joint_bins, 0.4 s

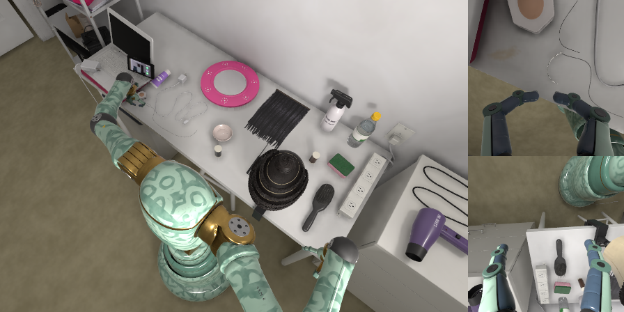R joints 63 130 -59 132 108 -80 -84, 173 -390 242, 0 0 -100, 0 100 0, 83, tips 0 -50 96, 0 49 97. L joints 10 69 -2 58 72 -79 86, 287 564 35, 3 1 -100, 43 -90 1, 14, tips 0 12 85, 0 -12 85. Torso joints 329. Camera -62 -223 1058, 37 25 -89, 62 -79 4

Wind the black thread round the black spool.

128 128 128 128 128 128 128 255 128 128 128 128 128 128 129 127 127 127 127 128 130 41 128 128 128 128 128 128 128
